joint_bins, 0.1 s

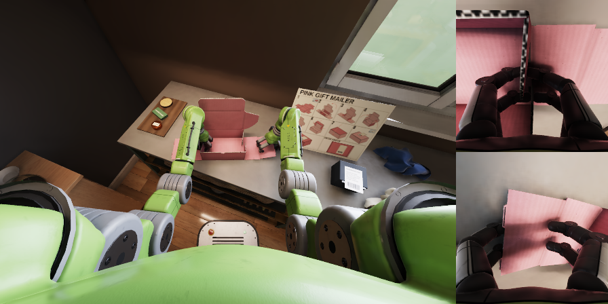R joints 8 6 47 43 148 124 25, 543 -213 8, -5 20 -98, -26 94 21, 46, tips 18 -31 130, 18 31 131, -18 31 130, -18 -32 131. L joints -6 9 33 60 45 -127 -40, 553 143 14, 1 -1 -100, 2 100 -1, 0, tips 19 -3 136, 18 -17 142, -18 -8 123, -18 9 123. Torso joints 717. Base. Head 0 60. Camera 98 -1 747, 50 0 -87, 0 -100 0

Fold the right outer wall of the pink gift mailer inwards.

128 127 127 130 129 127 136 92 128 128 128 128 128 128 128 128 128 128 128 128 128 128 128 128 128 128 128 0 128 128 128 128 128 128 128 128 128 128 128 128 128 128 128 128 128 128
